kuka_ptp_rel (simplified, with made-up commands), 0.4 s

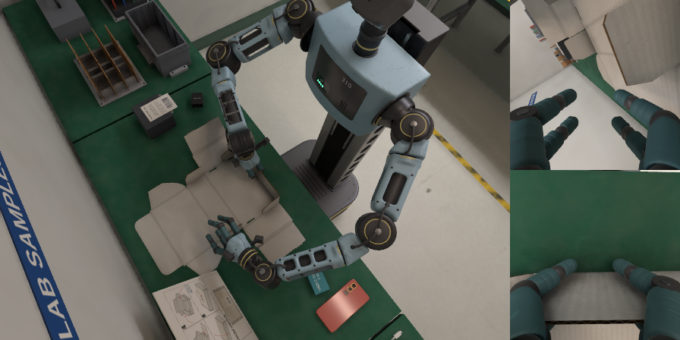R joints 62 24 -83 99 73 -92 -19, 383 -38 21, -15 0 -99, -3 100 0, 39, tips 19 -28 131, 19 28 131, -19 27 131, -19 -28 131. L joints 65 38 -82 57 -24 55 52, 608 110 109, 21 -92 -32, 43 38 -82, 41, tips 19 29 131, 19 -28 131, -19 -28 131, -19 29 131. Torso joints 683. Base. Camera 663 366 1102, -24 -32 -91, -83 56 2

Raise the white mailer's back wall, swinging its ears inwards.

R: GRIP(42.3)
R: SET_thumb({thumb_x -0.6, thumb_y -0.8, thumb_z 1.0})
R: SET_middle({middle_x 0.0, middle_y 1.0, middle_z 0.2})
L: PTP_REL {A1 -3.55, A2 5.77, A3 1.49, A4 10.67, A5 -0.02, A6 -5.44, A7 -3.64}
L: GRIP(41.2)
